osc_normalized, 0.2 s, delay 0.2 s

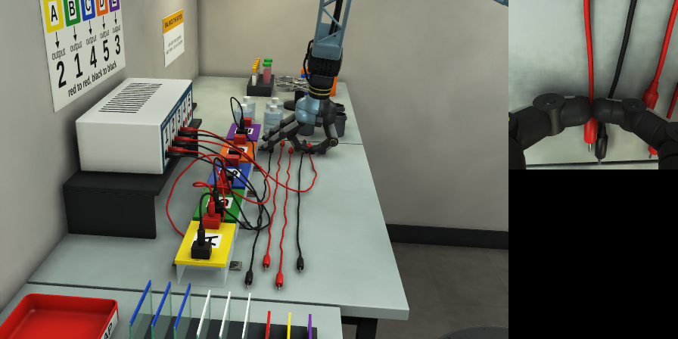R 680 -108 3, 13 -7 -99, 92 37 9, 0, tips 0 -13 156, 30 126 155, 0 8 159, -30 126 155. Base. Camera 214 1235 550, 39 -83 -39, -90 -44 2

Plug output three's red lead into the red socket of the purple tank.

[0.026, 0.024, 0.224, 0.046, -0.072, -0.078, 1.00, 0.000, 0.000, 0.000, 0.000, 0.000, 0.000, 0.000, 0.000, 0.000, 0.000, 0.000, 0.000, 0.000, 0.000, 0.000]
